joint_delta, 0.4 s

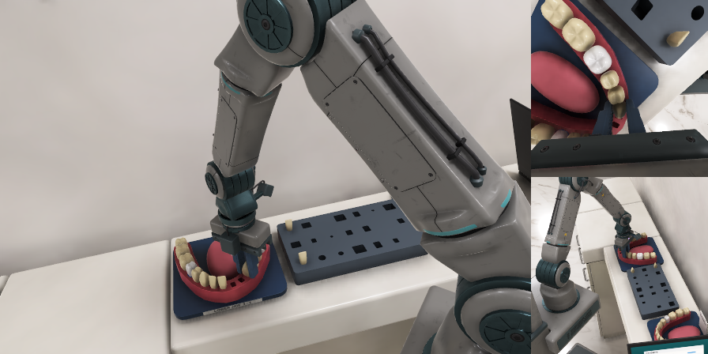R joints -8 33 -16 118 18 30 67, 499 -39 60, 1 0 -100, -100 -5 -1, 19. Torso joints 532. Base. Camera 77 379 627, 54 -66 -52, -81 -58 -11

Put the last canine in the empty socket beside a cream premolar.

R506499505502504497494515 B500500500
